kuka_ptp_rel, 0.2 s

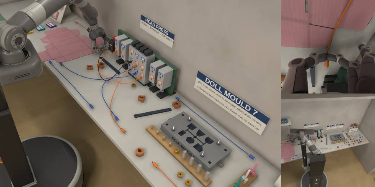R joints -27 72 17 66 -58 55 36, 666 353 19, 20 -17 -97, 96 23 16, 0, tips 0 -14 158, 30 102 173, 0 6 160, -30 101 173. Torso joints 865. Base. Camera -28 -1224 1107, 42 62 -66, 86 -51 6

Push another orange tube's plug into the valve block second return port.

PTP_REL {A1 0.69, A2 -6.56, A3 0.08, A4 7.99, A5 -0.87, A6 -2.51, A7 -1.40}
SET_thumb({thumb_x 0.0, thumb_y -2.6, thumb_z 2.5})
SET_index({index_x 0.0, index_y -6.7, index_z 3.8})
SET_middle({middle_x 0.0, middle_y 5.0, middle_z 4.5})
SET_ring({ring_x 0.0, ring_y -7.2, ring_z 3.0})
